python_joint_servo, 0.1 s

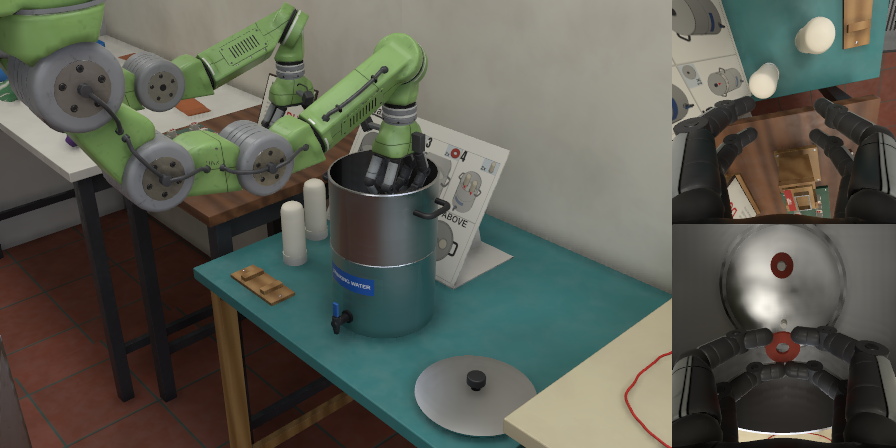R joints -5 31 36 47 117 151 109, 628 -147 256, -1 0 -100, 97 23 -1, 15, tips 18 -17 131, 18 14 132, -18 7 130, -18 -6 129. L joints 4 25 51 30 130 135 120, 628 232 239, 0 0 -100, -100 9 0, 57, tips 18 37 146, 18 -36 146, -18 -37 147, -18 36 146. Torso joints 753. Base. Camera -124 -1166 886, 46 75 -47, 85 -53 -3
right.servo_j([-0.091, 0.539, 0.623, 0.820, 2.046, 2.641, 1.906])
right.gripper.move(0.015)
right.move_thumb(0.018, -0.017, 0.131)
right.move_index(0.018, 0.014, 0.132)
right.move_middle(-0.018, 0.007, 0.130)
right.move_ring(-0.018, -0.006, 0.129)
left.servo_j([0.064, 0.437, 0.892, 0.528, 2.261, 2.362, 2.101])
left.gripper.move(0.057)
left.move_thumb(0.018, 0.037, 0.146)
left.move_index(0.018, -0.036, 0.146)
left.move_middle(-0.018, -0.037, 0.147)
left.move_ring(-0.018, 0.036, 0.146)
torso.move(0.753)
base.move(0.000, 0.000, 0.000)

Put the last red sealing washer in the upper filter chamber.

right.servo_j([-0.085, 0.541, 0.461, 0.918, 2.174, 2.479, 2.024])
right.gripper.move(0.000)
right.move_thumb(0.018, -0.011, 0.128)
right.move_index(0.018, 0.009, 0.129)
right.move_middle(-0.018, 0.003, 0.128)
right.move_ring(-0.018, -0.004, 0.128)
left.servo_j([0.064, 0.439, 0.890, 0.526, 2.261, 2.361, 2.102])
left.gripper.move(0.058)
left.move_ring(-0.018, 0.037, 0.146)
